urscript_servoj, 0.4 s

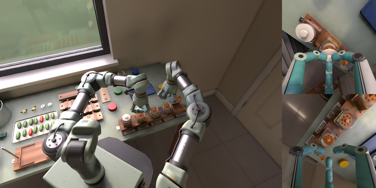R joints 105 6 -103 57 -107 108 132, 608 -40 140, 0 -1 -100, 47 88 -1, 25, tips 0 -21 132, 17 10 132, -18 10 132. L joints 90 24 -76 105 -134 131 66, 459 73 123, 0 0 -100, 86 52 0, 13, tips 0 15 132, 12 -7 132, -12 -7 132. Torso joints 260. Base. Camera -30 -196 929, 57 31 -76, 49 -87 1
servoj([1.8340, 0.1093, -1.7981, 0.9869, -1.8595, 1.8904, 2.2951]) # right
rq_move(210) # right
set_thumb([0.000, -0.021, 0.132]) # right
set_index([0.017, 0.010, 0.132]) # right
set_middle([-0.018, 0.010, 0.132]) # right
servoj([1.5726, 0.4112, -1.3186, 1.8395, -2.3354, 2.2780, 1.1526]) # left
rq_move(232) # left
set_thumb([0.000, 0.015, 0.132]) # left
set_index([0.012, -0.007, 0.132]) # left
set_middle([-0.012, -0.007, 0.132]) # left
set_torso([0.260])
set_base([0.000, 0.000, 0.0000])

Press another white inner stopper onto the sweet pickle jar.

servoj([1.8334, 0.1106, -1.7980, 0.9881, -1.8598, 1.8893, 2.2958]) # right
set_thumb([0.000, -0.020, 0.132]) # right
set_index([0.018, 0.010, 0.132]) # right
servoj([1.5366, 0.4158, -1.3327, 1.8569, -2.3614, 2.2509, 1.1728]) # left
rq_move(255) # left
set_thumb([0.000, 0.012, 0.131]) # left
set_index([0.007, -0.004, 0.129]) # left
set_middle([-0.007, -0.004, 0.130]) # left
set_base([0.000, 0.000, -0.0002])
